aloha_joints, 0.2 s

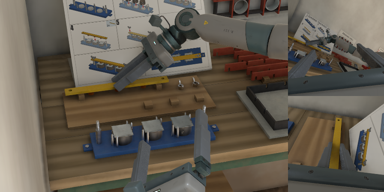R joints 61 6 -47 39 -95 54 -60, 861 36 37, 32 73 -61, 92 -40 1, 24. L joints -19 3 25 139 -88 60 -17, 436 194 190, 72 -67 14, -58 -50 64, 128. Torso joints 701. Base. Camera -111 658 740, 68 -49 -54, -60 -80 -1
[-0.329, 0.046, 0.445, 2.428, -1.529, 1.055, -0.293, 1.00, 1.065, 0.100, -0.816, 0.676, -1.653, 0.944, -1.043, 0.19, 0.701, 0.000, 0.000, 0.000]

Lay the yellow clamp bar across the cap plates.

[-0.330, 0.045, 0.446, 2.430, -1.527, 1.055, -0.294, 1.00, 1.053, 0.158, -0.847, 0.851, -1.694, 0.954, -0.895, 0.11, 0.701, 0.000, 0.000, 0.000]
